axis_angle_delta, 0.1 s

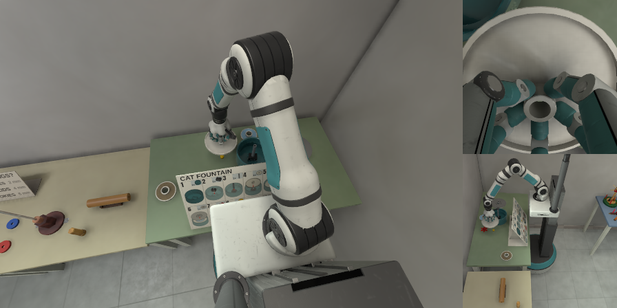R 560 133 167, 1 1 -100, 40 92 1, 24, tips 0 -21 146, 20 -7 147, 12 16 147, -11 15 146, -19 -6 147. Base. Head -10 60. Camera 9 176 956, 49 -9 -87, -17 -98 0

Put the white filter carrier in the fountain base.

position: -1.6 -4.5 1.7; rotation: -0.85 0.53 0.00 0.3; gripper: 0.9; thumb: 0.0 1.4 -0.7; index: -2.0 0.7 -1.2; middle: -1.0 -1.7 -1.1; ring: 1.0 -1.4 -1.0; little: 2.0 0.4 -1.2
base: 0.0 0.0 0.0
